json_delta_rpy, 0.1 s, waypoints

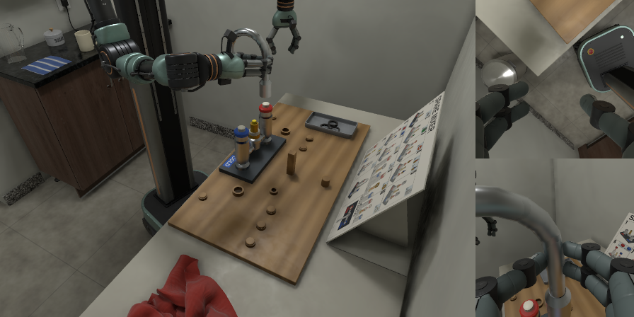R 543 -30 356, 12 97 -19, 99 -13 0, 13, tips 0 -15 144, 12 15 145, -12 14 145. L 301 339 213, -1 0 -100, -48 -88 0, 52, tips 0 35 146, 12 -34 147, -12 -34 147. Base. Camera 1106 -640 717, -57 52 -64, 69 73 -3

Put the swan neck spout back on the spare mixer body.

{"right": {"position": {"x": -38.0, "y": 0.1, "z": -68.0}, "rotation": {"roll": 0.9, "pitch": -0.3, "yaw": -1.0}, "grip": 0.00, "thumb": {"thumb_x": 0.0, "thumb_y": 31.4, "thumb_z": -18.2}, "index": {"index_x": 0.0, "index_y": -28.5, "index_z": -14.6}, "middle": {"middle_x": 0.0, "middle_y": -29.8, "middle_z": -16.0}}, "left": {"position": {"x": 0.2, "y": 0.5, "z": -0.2}, "rotation": {"roll": -0.3, "pitch": -0.2, "yaw": -0.6}, "thumb": {"thumb_x": 0.0, "thumb_y": 0.0, "thumb_z": 0.1}, "index": {"index_x": 0.0, "index_y": 0.4, "index_z": -0.4}, "middle": {"middle_x": 0.0, "middle_y": 0.3, "middle_z": -0.4}}}
